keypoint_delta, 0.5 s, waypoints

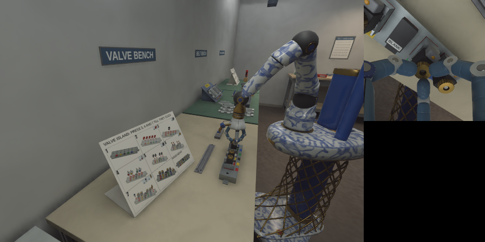R 296 467 824, 0 100 0, 19 0 98, 18, tips 0 -19 132, 14 7 132, -15 7 132. Base. Camera 565, 0 38 92, 100 -1 0

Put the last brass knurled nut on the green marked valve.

R501502498485501533517501470t500506497i495496497m505495496 B500500500
